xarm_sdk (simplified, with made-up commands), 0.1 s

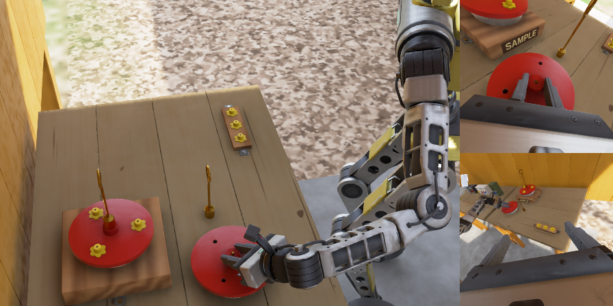R 341 -82 357, 42 78 -47, 87 -49 -4, 110. L 376 594 60, 72 -40 -57, -49 -87 0, 31. Base. Camera 214 1278 1022, 18 -70 -69, -97 -25 0
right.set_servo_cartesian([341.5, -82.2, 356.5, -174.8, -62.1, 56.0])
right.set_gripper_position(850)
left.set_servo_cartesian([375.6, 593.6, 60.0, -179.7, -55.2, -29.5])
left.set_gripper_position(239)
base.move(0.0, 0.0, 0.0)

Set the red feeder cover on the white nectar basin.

right.set_servo_cartesian([341.4, -82.3, 356.5, -174.8, -62.1, 56.0])
left.set_servo_cartesian([375.6, 593.6, 56.0, -179.7, -55.3, -29.5])
left.set_gripper_position(0)
base.move(-0.1, 0.0, 0.0)
